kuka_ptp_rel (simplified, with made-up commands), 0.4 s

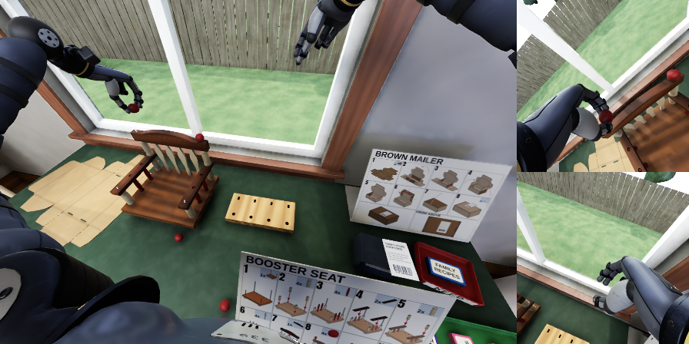R joints 117 9 -87 60 94 -67 57, 646 72 551, -1 39 -92, 99 11 3, 26, tips 15 26 124, 24 67 125, 6 67 125, -10 40 66, -21 39 60. L joints 86 80 -61 76 89 -77 -8, 529 575 400, 0 0 -100, -100 6 0, 22, tips 15 -27 124, 24 -65 125, 6 -64 126, -10 -43 56, -22 -42 51. Torso joints 727. Base. Head 17 47. Camera 126 23 678, 65 20 -74, 29 -96 0

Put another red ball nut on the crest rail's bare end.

R: PTP_REL {A1 0.06, A2 0.02, A3 0.00, A4 0.10, A5 -0.01, A6 -0.02, A7 0.09}
L: PTP_REL {A1 0.74, A2 -6.04, A3 1.89, A4 -18.86, A5 -3.58, A6 0.07, A7 -8.98}
L: GRIP(7.5)
